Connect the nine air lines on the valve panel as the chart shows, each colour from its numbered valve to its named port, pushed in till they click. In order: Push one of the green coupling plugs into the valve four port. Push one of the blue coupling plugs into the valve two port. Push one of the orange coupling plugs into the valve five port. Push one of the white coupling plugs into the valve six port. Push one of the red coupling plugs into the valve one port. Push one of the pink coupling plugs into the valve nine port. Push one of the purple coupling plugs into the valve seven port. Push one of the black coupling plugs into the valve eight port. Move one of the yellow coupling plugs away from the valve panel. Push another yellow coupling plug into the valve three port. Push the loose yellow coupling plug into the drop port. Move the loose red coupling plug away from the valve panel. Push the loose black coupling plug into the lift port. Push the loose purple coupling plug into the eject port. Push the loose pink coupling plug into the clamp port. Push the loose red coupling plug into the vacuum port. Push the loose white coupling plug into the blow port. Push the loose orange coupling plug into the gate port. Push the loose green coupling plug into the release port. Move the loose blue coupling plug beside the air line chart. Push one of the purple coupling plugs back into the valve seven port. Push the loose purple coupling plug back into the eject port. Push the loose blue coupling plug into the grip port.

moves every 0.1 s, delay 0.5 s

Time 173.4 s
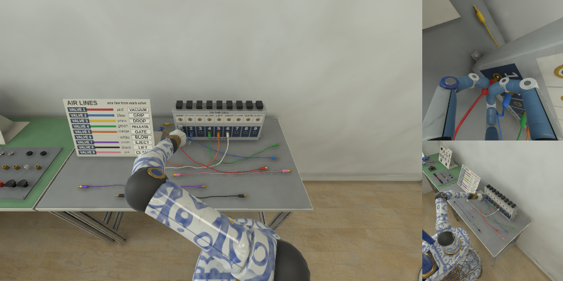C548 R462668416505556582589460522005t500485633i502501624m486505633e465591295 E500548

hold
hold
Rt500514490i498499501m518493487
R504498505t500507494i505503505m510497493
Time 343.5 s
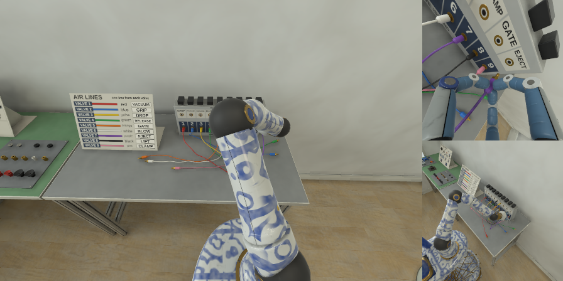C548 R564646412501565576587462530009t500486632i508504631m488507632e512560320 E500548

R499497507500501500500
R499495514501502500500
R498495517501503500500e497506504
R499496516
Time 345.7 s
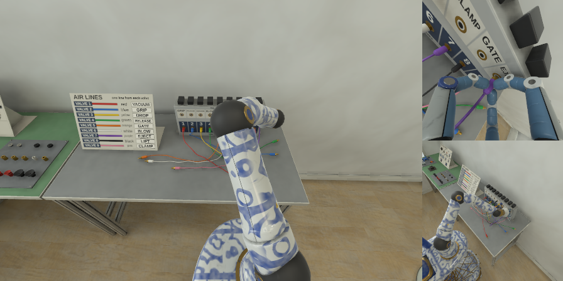C548 R563645423504563577588462527010t500485631i509505631m488506631e512564324 E500548

R500502491517499499500i503502501m499501500
R501502491518499499500t500500501i503502501m499501501
R501502492517499499500m499501501
R501502494511499499500
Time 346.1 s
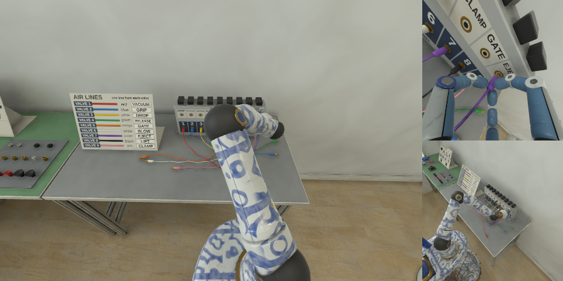C548 R563645421503550587588457521015t500482632i512506631m486507631e509567325 E500548

Rm500501500
R500500499502500500500m500501500
hold
hold
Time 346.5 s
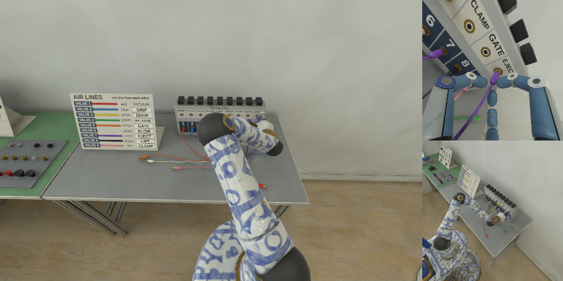C548 R563645418502528596587453512019t500482632i515508632m484508632e504576328 E500548

Rt500502500i498499500m502499500
Rt500505500i496498500m504498500
Rt500505500
Rt500505500i496498500m504497500
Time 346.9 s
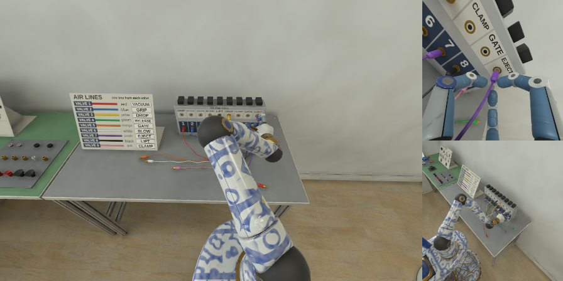C548 R563645417502521598587451509020t500482633i515509632m484509632e504580330 E500548

Rt500504500i496498500m504497500
Rt500504500i496498500m504497500
Rt500505500i496498500m504498500
Rt500505500i496498500m505498500
Rt500505500i496497500m505497500
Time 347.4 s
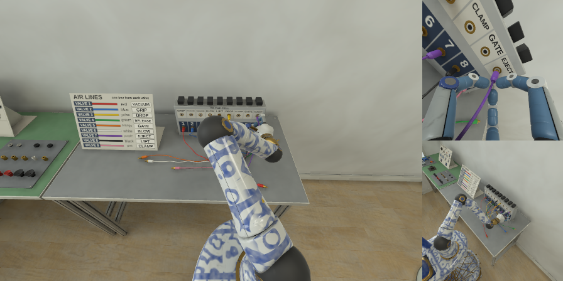C548 R563645417502521598587451509013t500486633i513507632m487508632e504580331 E500548

Rt500500499i495497500m502498500
Rt500500499i495496499m501499499
Ri494496498
Rt500506496i494497495m507496495
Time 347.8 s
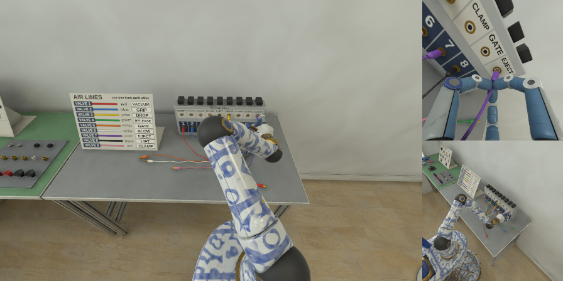C548 R563645417502521598587451509003t500491633i508505632m491505633e504580331 E500548

Rt500515489i483491483m518490484
Rt500522481i475486470m526485471
Rt500524478i472484465m529484466
Ri473484466
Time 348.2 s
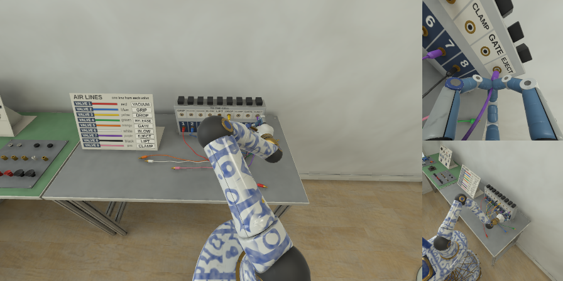C548 R563645416502521598587451509001t500491634i506503634m492504634e504580331 E500548

Ri473485468m528484468
Rt500522479
R500500503
R500500506
R500500508
R500500510e499504502
R499499512t500522480
R499500514
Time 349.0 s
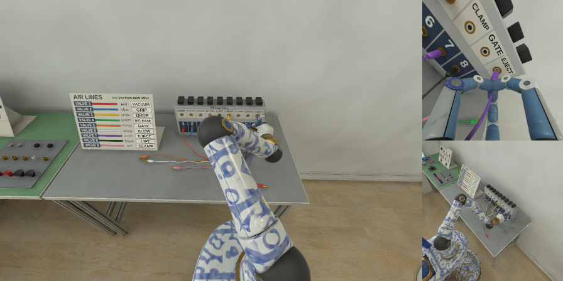C548 R563645417502521598587451509000t500493632i505503632m493504632e504580331 E500548

R499500515
R499500516i473485469
hold
R499500512
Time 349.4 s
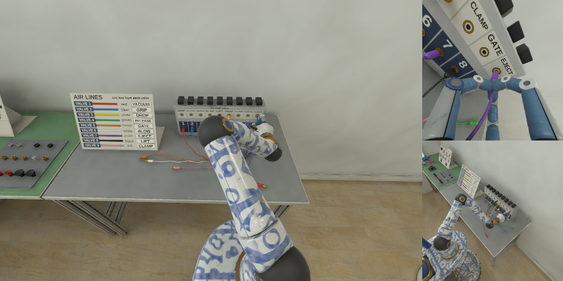C548 R563645419502521598587451508000t500493632i505503631m493504632e504581331 E500548

Ri473485470
Rt500522481
hold
hold
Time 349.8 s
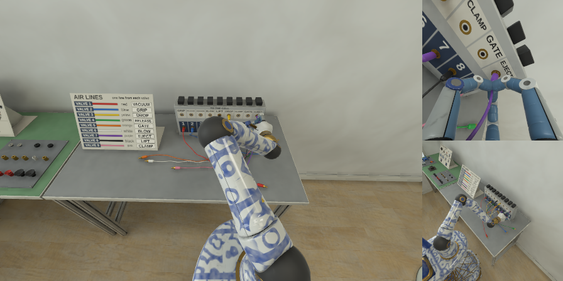C548 R563645421502521598587451508000t500493631i505502631m493504631e504582332 E500548

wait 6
R500501506m528484470
R500501501t500515487i480489479m522487478
R500500500t500500496i497498494m506497493
R500500499t500488501i511507501m491505500
R500500498t500486502i515509502m489507501e497501499
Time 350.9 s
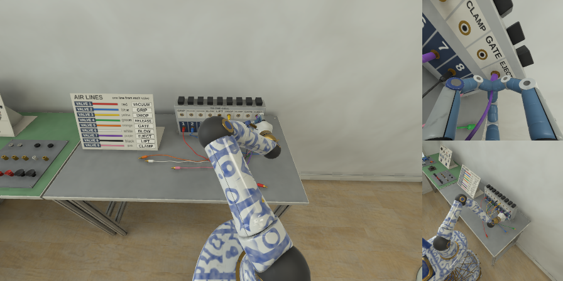C547 R563645421502521598587451508000t500493631i505502631m493504631e504582332 E500548

R500499495t500486504i516510504m487508503
R500490489t500495501i507505502m494504502
R499480482i501501501
R494473470498498498500m501500500e492471478
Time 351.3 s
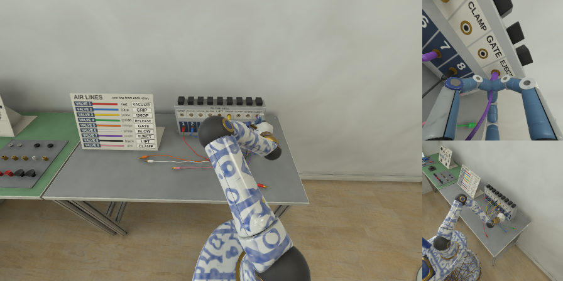C548 R563645419502521598587451508000t500492631i505502630m492504631e504581331 E500548

R486474462496496496500t500501500e488467471
R471486463491491492500e484472468
R458501469487485488500e480479468
R450512476485481485500e479486470
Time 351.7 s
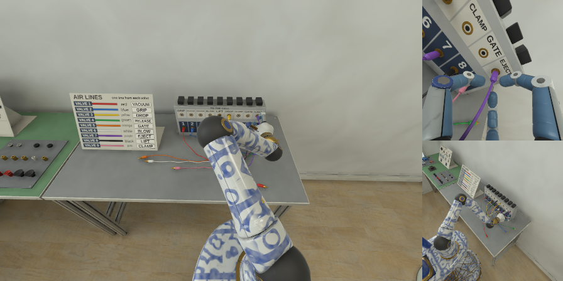C548 R563644417502521598587451509029t500477633i520511633m481511632e503579330 E500548

R447516481484479485500e482489472
R447517482482477487500e486489474
R449516483482476488500e491490478
R449516484482475489500e494492483
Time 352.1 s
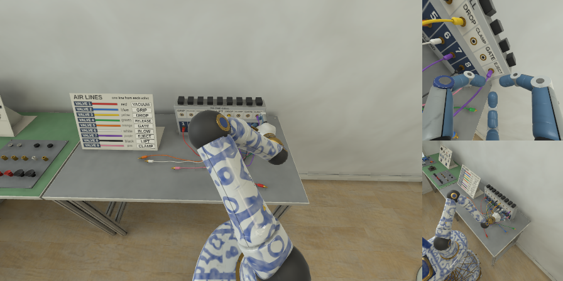C548 R557635403498527596583447517027t500478633i518511633m481511633e499567319 E500548

R449516484482474491500e496495488
R450517484483473492500e496500495
R450517484484471493500e495504500
R449517484486470495500e494509505
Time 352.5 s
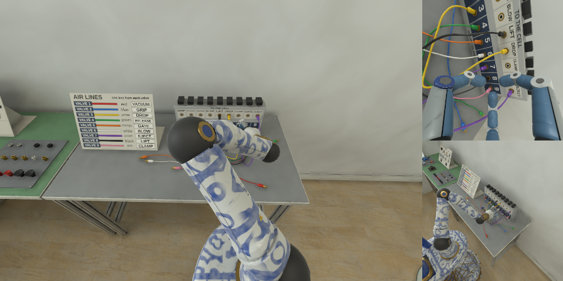C548 R535641394479550584562440551027t500479633i518511633m481511633e491562307 E500548

R449518484487470496500e493513507
R448519484489470497500e492516509
R448520484490470498500e491518510
R450521484492471500500e491520511
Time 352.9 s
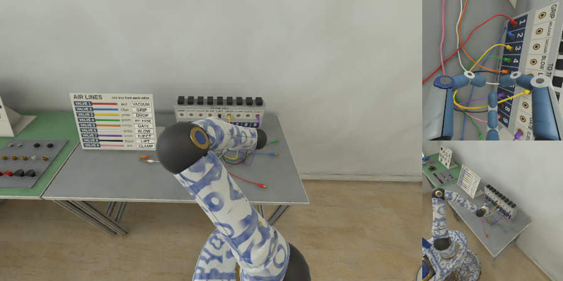C548 R513649386462572559529449581027t500479633i518511633m481511633e488560301 E500548

R455523486494474500500e491522511
R468524490496482501500e492520510
R482522494498490501500e495517509
R493513497
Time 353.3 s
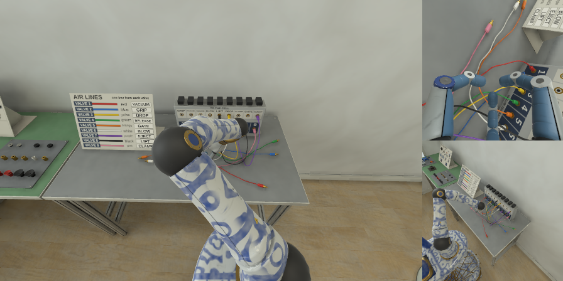C548 R492657379450582526489464593027t500479633i518511633m481511633e485565303 E500548

R498505499500498500500
hold
hold
R492505499500501501500
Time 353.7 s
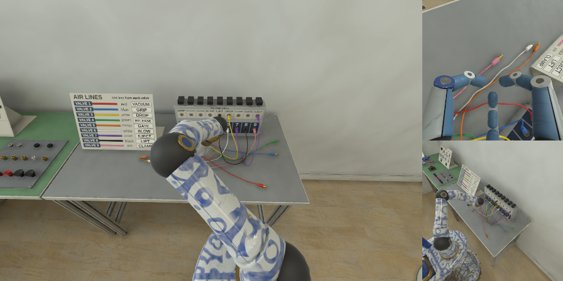C548 R474666373446584500457473586027t500479633i518511633m481511633e481573307 E500548

R483510498500502501500
R478514498500502500500
R478514498500502500500
R480516499
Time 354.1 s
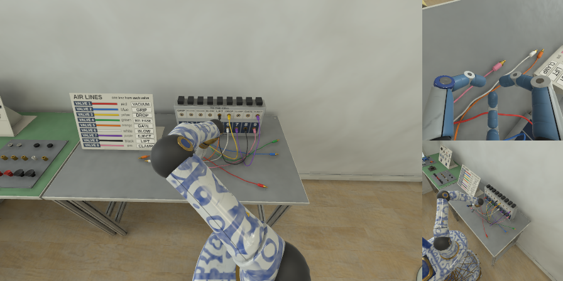C548 R472669372446584497453473584027t500479633i518511633m481511633e480575308 E500548

R482519499
R489519499501501500500e492514500
R495516499
R499509500
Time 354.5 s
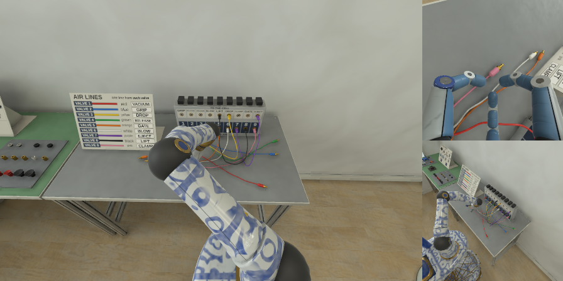C548 R466673372446584498455473585027t500479633i518511633m481511633e478577307 E500548

hold
hold
hold
R500500501t500505500i495497500m504497500
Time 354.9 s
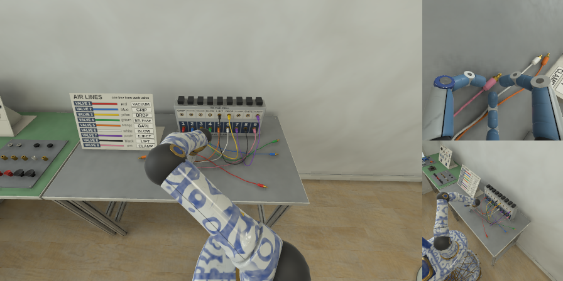C548 R459681371446584498456473586027t500479633i518511633m481511633e475583307 E500548

R499501501t500510500
R499501502t500504500i495497499m504497500
R499501502t500504500i495497499m504497500
R500501502t500499500i499499500m500499500
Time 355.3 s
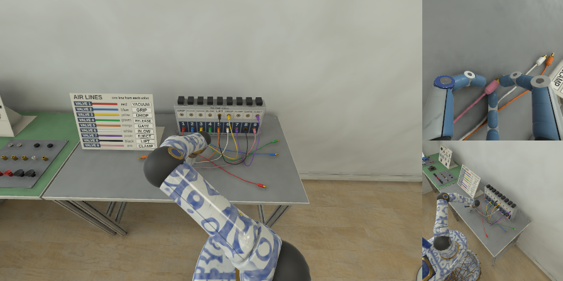C548 R458683371446584499456473586027t500479633i518511633m482511632e475584307 E500548

Rt500503498i496498497m503498497
Rt500504498i495497497m505497497
Rt500504498
Ri496498498m505497497
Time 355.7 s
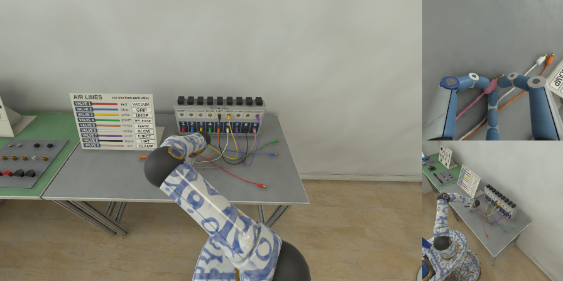C548 R458683372446584499456472586016t500486633i514508633m485509632e475584307 E500548

Rt500505497i496498498m506496496
R501499500i495497498
R506490500t500506496i495497498m507495495
R513479499t500507496i495497498m508495495
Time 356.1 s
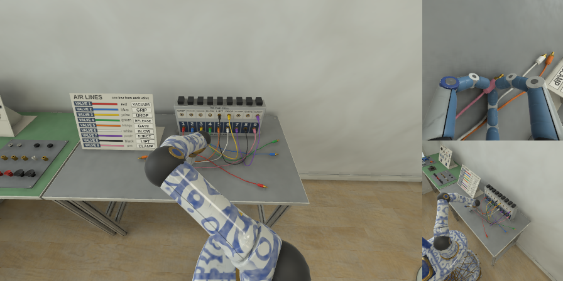C548 R458683372446584499456472586012t500486632i511506631m487508632e475585308 E500548

R522473490i496497498m509494494
R528473480t500508495i495497497m510494493e507475488
R531479470m510493492e506475485
R532485465499500500500t500508494m511493491e506477485
R533488462499501500500m511492492e507477485
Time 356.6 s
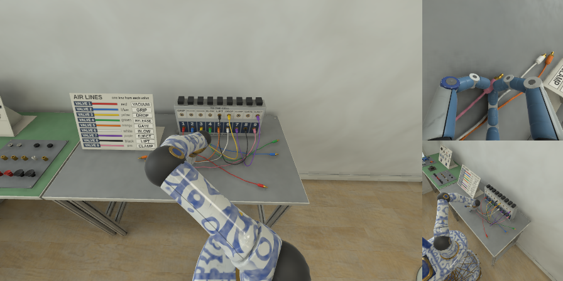C548 R459682372445584499456472586009t500486633i508504629m487508632e475584307 E500548

R535488463499503500500i498499500m510493492e509477485
R538483470500508499500t500507495i500500502m509493493e512475483
R539478478501513498500m508493493e514473481
R540473488501518498500t500506495e516472479
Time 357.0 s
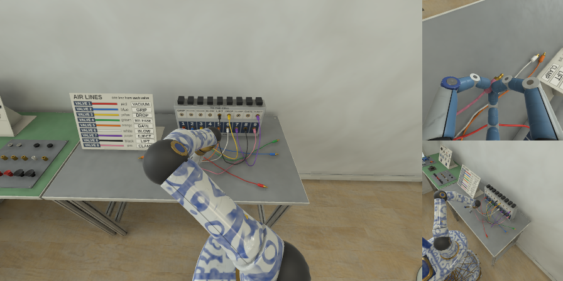C548 R470672365445584500457472586007t500487633i506503627m487509633e478573303 E500548

R540470495501522498500i501501503e517473477
R540469500501523498500i502501503e516476475
R539468501500523498500t500506496m507493494e513480473
R539468501499523497500e508485473
